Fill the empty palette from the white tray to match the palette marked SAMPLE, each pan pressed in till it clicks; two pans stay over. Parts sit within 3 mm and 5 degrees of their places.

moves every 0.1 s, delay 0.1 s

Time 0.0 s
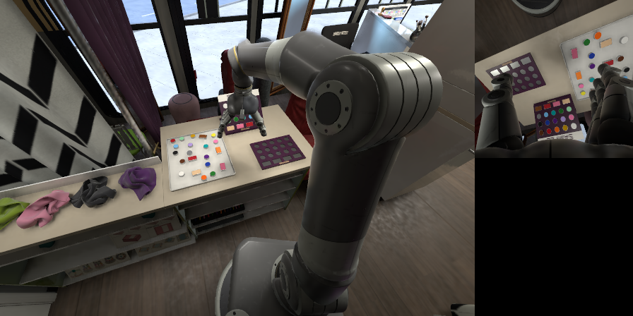C551 R505621387500600500401500510152t500408676i530590678m500590678r470590678e538528297

hold
B502500504
B508500515
B516500530
R498501501 B523501543
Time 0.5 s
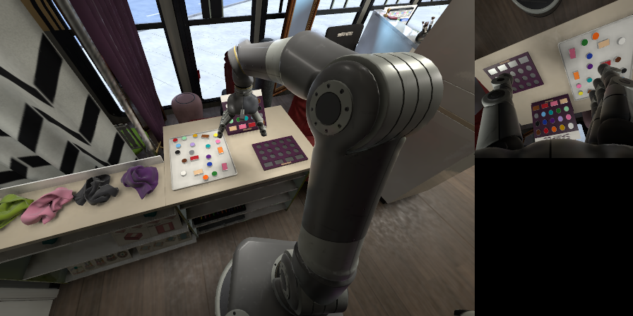C551 R505621387500600500401500510152t500408676i530590678m500590678r470590678e538528297

B529501555
B533502563
B536502569
R499500500 B538502570
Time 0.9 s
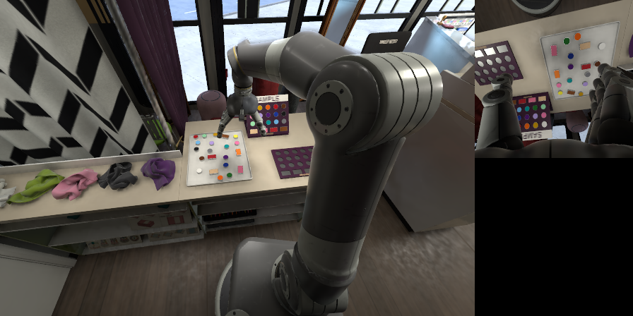C551 R505621387500600500401500510152t500408676i530590678m500590678r470590678e539528295

B538502570
B535502567
B531502559
B526502549
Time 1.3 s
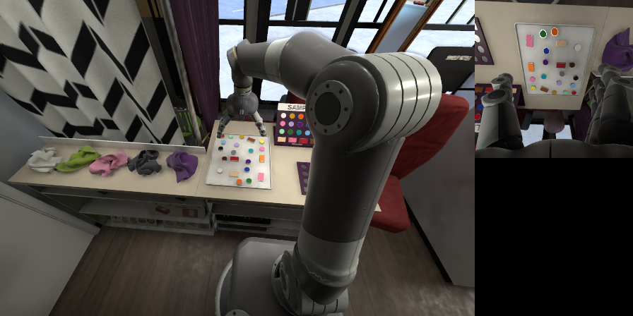C551 R505621387500600500401500510152t500408676i530590678m500590678r470590678e538528297

B520501536
B512501521
R502499499
R503499499
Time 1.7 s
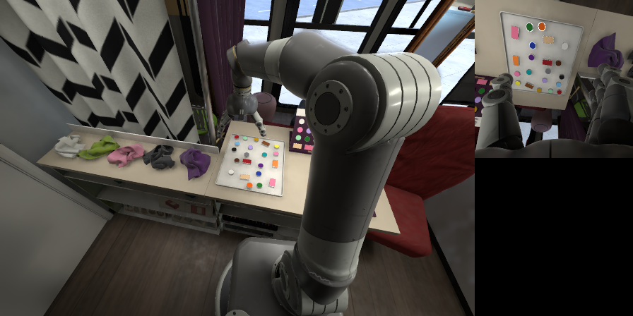C551 R505621387500600500401500510152t500408676i530590678m500590678r470590678e538528297

hold
R500500501
hold
hold
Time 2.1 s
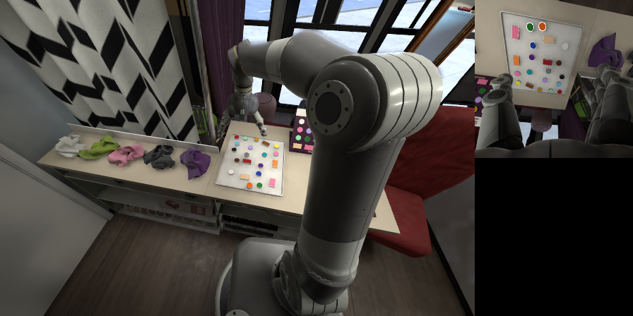C551 R505621387500600500401500510152t500408676i530590678m500590678r470590678e538528297

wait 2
Ri500501500r500501500 B500500500
Ri500507497r500507497
Ri500517491r500517491
Ri500523487r500523487
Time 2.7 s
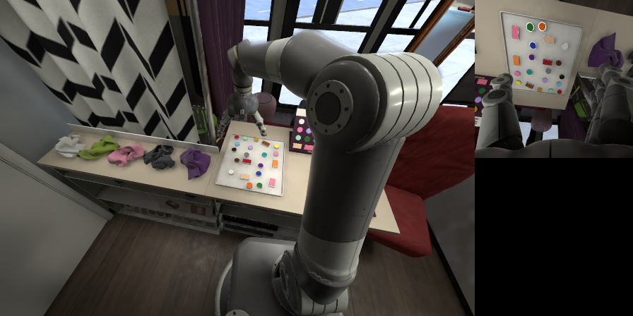C551 R505621387500600500401500510152t500408676i530594677m500590678r470594677e538528297

Ri500522487r500522487
Ri500519487r500519487
Ri500512491r500512491
hold
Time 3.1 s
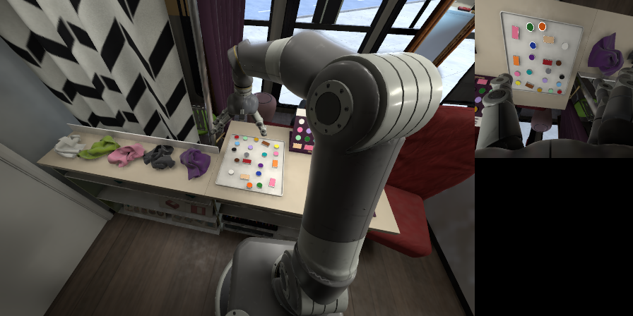C551 R505621387500600500401500510152t500407676i530621660m500590678r470621660e538528297

hold
R501504499500502500500t500505500m500495500
R501509497500506500500t500512500m500488500
R501515496500511500500t500511500m500489500
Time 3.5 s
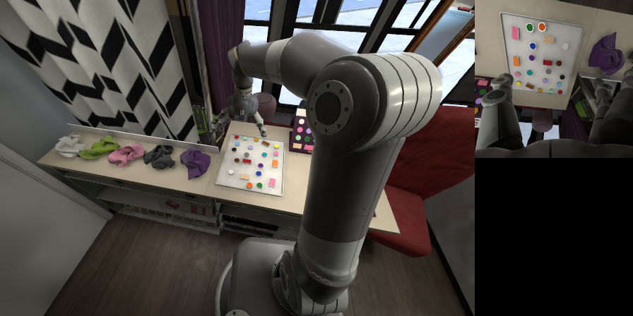C551 R506623387500600500401500514148t500413677i530625657m500584679r470625657e538528297

R501519495500516500500t500510499m500490499
R502522494500518500500t500508499m500490499
R502523493500518501500t500507500m500489500
R502524493501518501500t500507500m500488500
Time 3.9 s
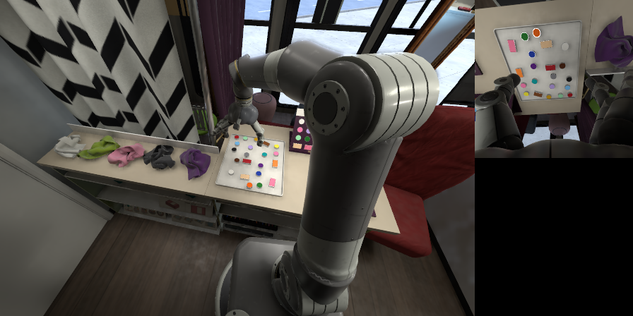C551 R506632384500600500408500540123t500424676i530625657m500570678r470625657e537529297

R503524493501518500500t500507500m500487500
R502524493500517500500t500507500m500488500
R502524493500517500500t500508499m500488500
R502525494500518500500t500508499m500488500
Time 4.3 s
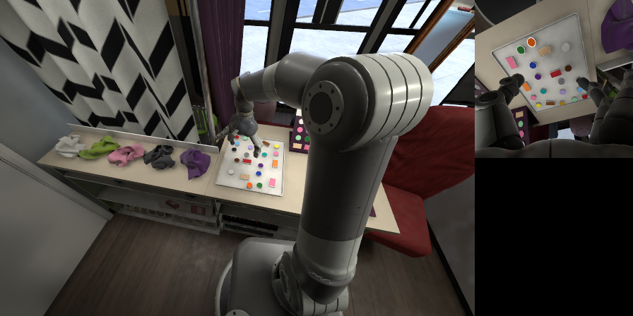C551 R507643381500600500423500563100t500432676i530625657m500556678r470625657e536529298

R502524493501518500500t500509500m500488500
R502524493501518500500t500509500m500488500
R503524493500518501500t500510500m500488500
R502525493500517501500t500510500m500488500
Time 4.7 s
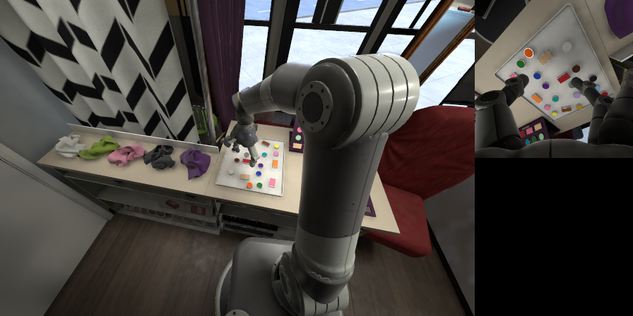C551 R508653379500600500441500581079t500440676i530625657m500543678r470625657e535530300

R502525493501517500500t500510500m500489500
R502524493501518500500t500511500m500495500
R502524493500518500500t500512500m500496500
R502524494500518500500t500512500
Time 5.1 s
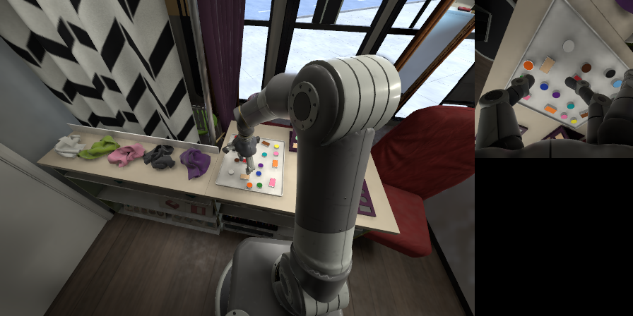C551 R509666375500600501469499595055t500454676i530625657m500532678r470625657e533532304

R502524494501518500500t500512500
R502521493501517500500t500501500m500498500
R501518494501517500500t500506498i500497503m500489497r500497503
R501515496500518500500t500504500i500501500m500499500r500501500
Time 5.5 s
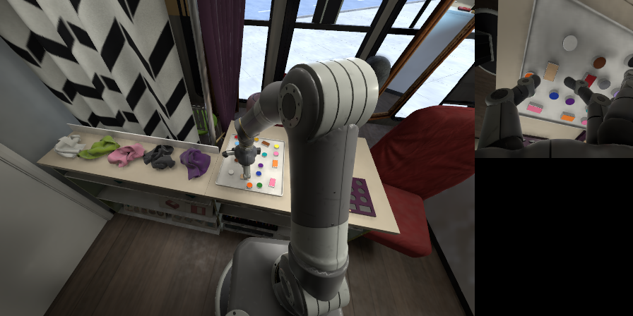C551 R510675373500600502496498600043t500461676i530624657m500528678r470624657e530534307

R501511497500517500500t500505500m500502500
R501506498501512500500t500504501i500501499r500501499
R501503498501506500500t500504499i500499501m500494498r500499501
R500501500500503500500t500502500i500501499m500501500r500501499
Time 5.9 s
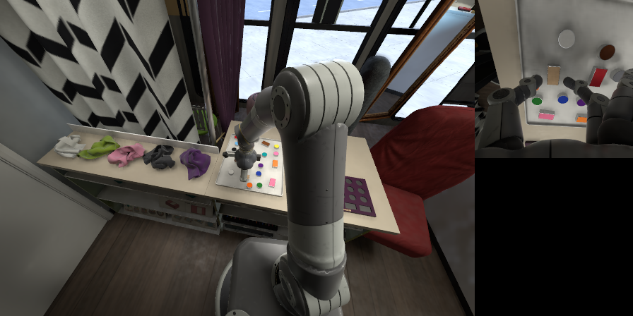C551 R510679372501600502515498599039t500466676i530624658m500529677r470624658e528535308

Rm500502501
R500500500i500501499r500501499
Ri500501499r500501499
hold
Ri500502498r500502498
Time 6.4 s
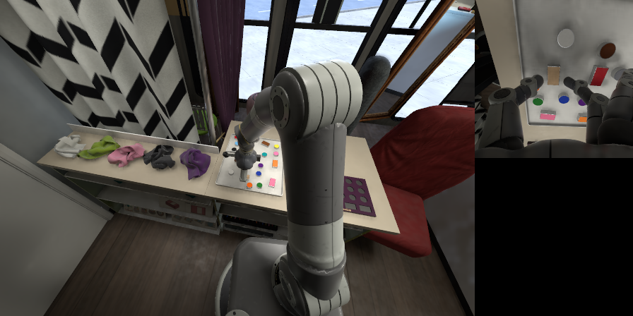C551 R510679372501600502516498599038t500468676i530623659m500530678r470623659e528535308

R500501500
R501508500
R502515500
R502515500r500503497
R501510500i500503497
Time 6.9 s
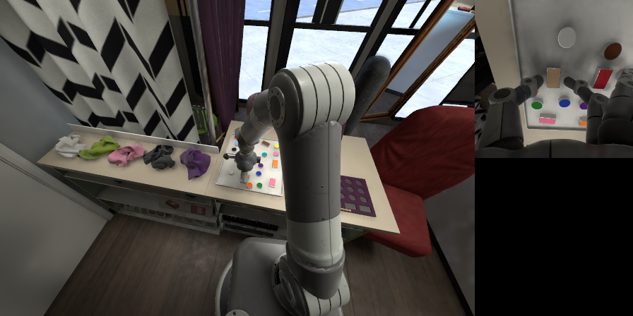C551 R511683372501600501516498599038t500468676i530623659m500530678r470623659e527537310

R500505499
R500503500
hold
Rt500499501
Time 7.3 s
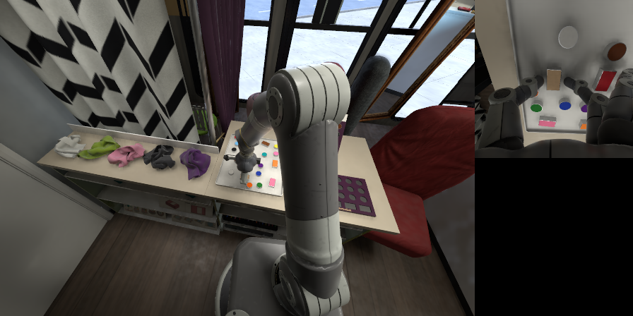C551 R511685372500600501516499599038t500469675i530622659m500530678r470622659e527538312

hold
R500500500t500498501
R500499500
R500499500
R500499500
hold
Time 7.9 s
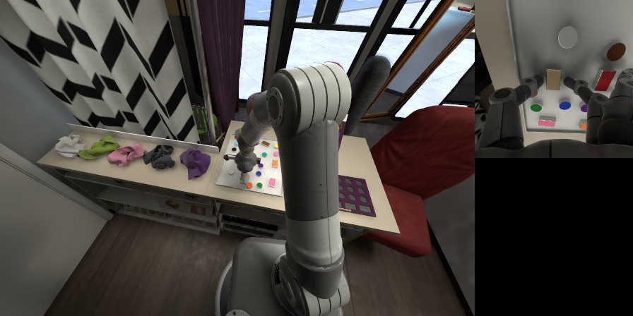C551 R511684372501600501516499599039t500467676i530622659m500530678r470622659e527538312

Rt500501500
Rt500505500i500502498m500496500r500502498
Rt500509500m500493500
Rt500503499i500501499m500496499r500501499
Rt500503500i500503497m500497500r500503497
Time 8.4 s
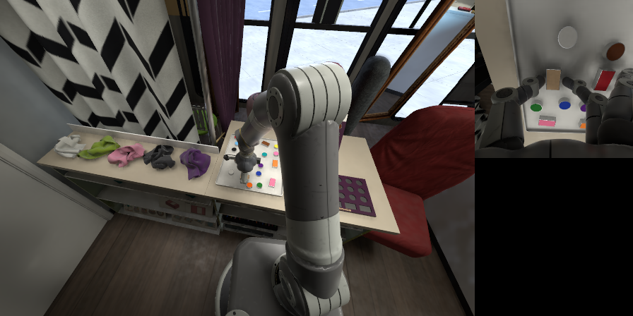C551 R511684372501600502516498599030t500472676i530622660m500525678r470622660e527538311

Rt500505500m500495500
Rt500505500m500496500
Rt500502500m500495500
Rt500502499i500502498m500497499r500502498
R500499500i500500499r500500499
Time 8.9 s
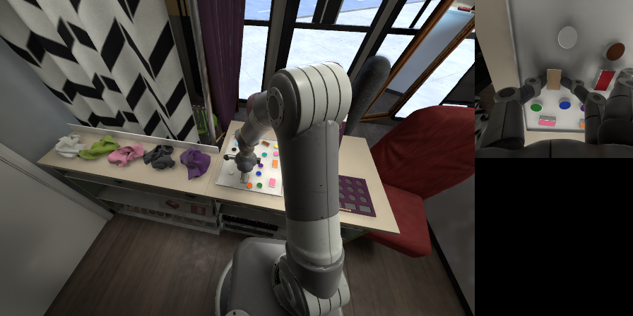C551 R511684372501600502516498599025t500475676i530621661m500523679r470621660e527537311

R500491500i500499501r500499501
R503482499
R516479494i500501499r500501499
R531482489
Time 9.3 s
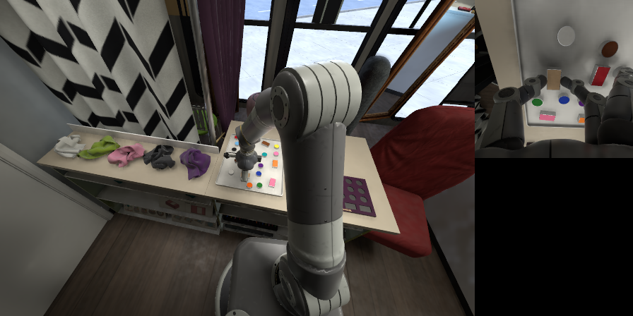C551 R514678371501600502516498599025t500475676i530619662m500523678r470619662e530534307

R543489485
R550496482500501500500i500498501r500498502
R552499481i500497502r500497502
R553500481499501500500i500496503
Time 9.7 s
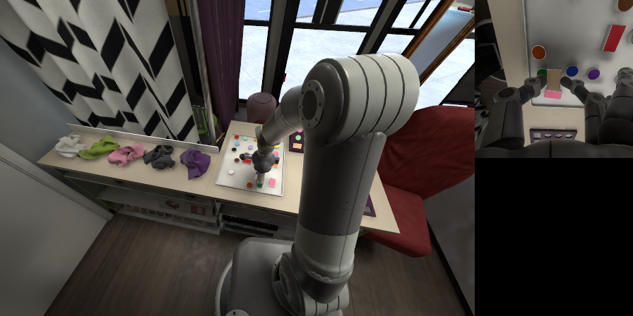C551 R534675363500600502517498599025t500475676i530616664m500523678r470617664e538529299

R553500481
R552500481i500497502r500497502
R552500480
R552500481500501500500
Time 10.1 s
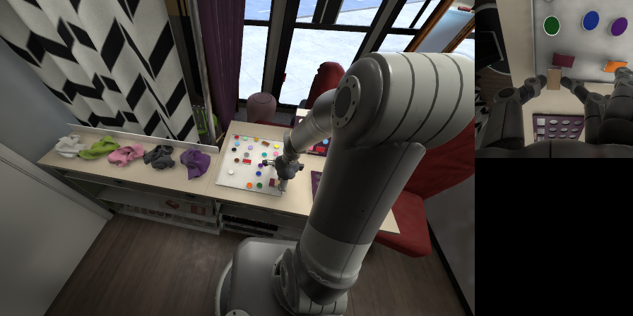C551 R555675356500600502517498599025t500475676i530613666m500523678r470614665e545528295

R552500481
R552500481500501499500
R552500481
R552500482
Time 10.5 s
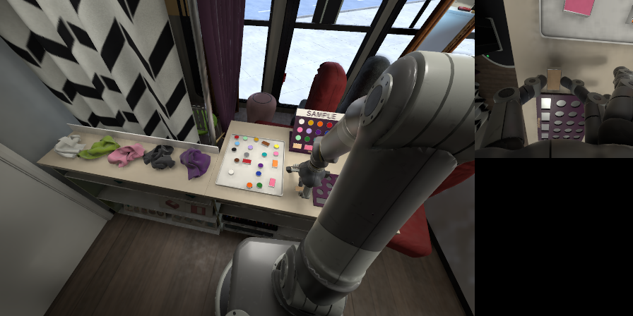C551 R581675346500600502518498598025t500475676i530612666m500523678r470613666e554527291

R547501483499501499500
R540502485
R530504489
R521505493500501500500
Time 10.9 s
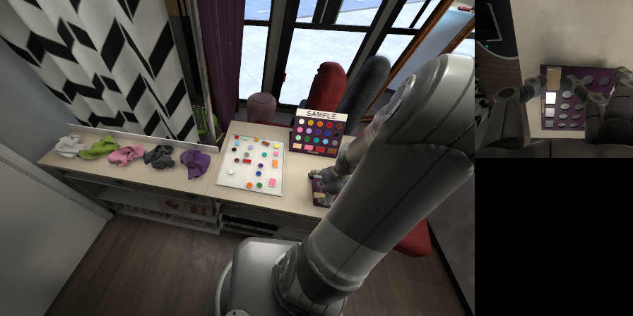C551 R599676340500600502519498598025t500475676i530612666m500523678r470613666e561528292

R511507496
R503507499
R500504500
R500502500500500499500
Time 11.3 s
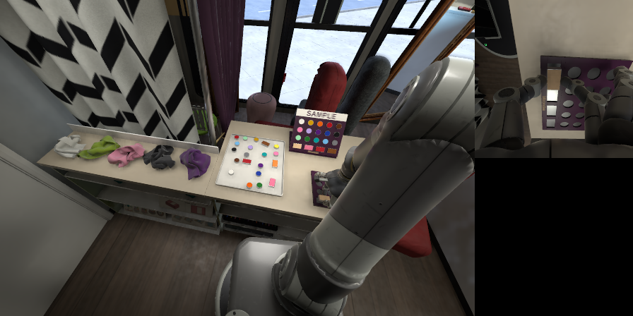C551 R601678339500600502520498598025t500475676i530612666m500523678r470613666e563529294

hold
hold
hold
R499504500500501500500
R499509500
